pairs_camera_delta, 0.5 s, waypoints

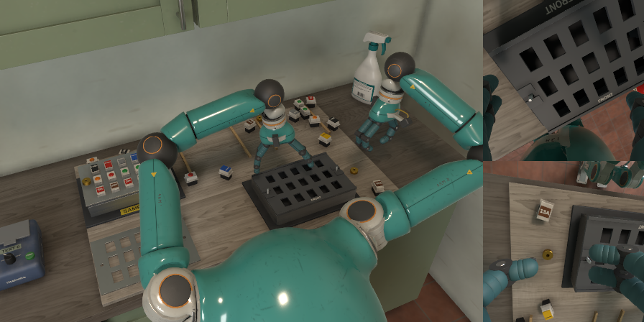R 364 -41 1236, -10 81 58, -84 25 -49, 46, tips 0 -32 130, 12 31 130, -12 31 130. L 114 9 1232, 20 72 66, 97 -7 -22, 126, tips 0 75 145, 12 -74 147, -12 -74 146. Base. Camera 1880, -3 -75 -66

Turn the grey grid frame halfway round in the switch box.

R: position x=+54 y=-1 z=-21 rotation rx=+6.0 ry=-2.7 rz=-10.9 grip=-1 thumb thumb_x=+0 thumb_y=+0 thumb_z=+0 index index_x=+0 index_y=+0 index_z=+0 middle middle_x=+0 middle_y=+0 middle_z=+0 | L: position x=+41 y=-12 z=+25 rotation rx=+5.8 ry=+27.0 rz=+34.4 thumb thumb_x=+0 thumb_y=+0 thumb_z=+0 index index_x=+0 index_y=+0 index_z=+0 middle middle_x=+0 middle_y=+0 middle_z=+1 | base forward=+0 left=+0 turn_left=+0.0
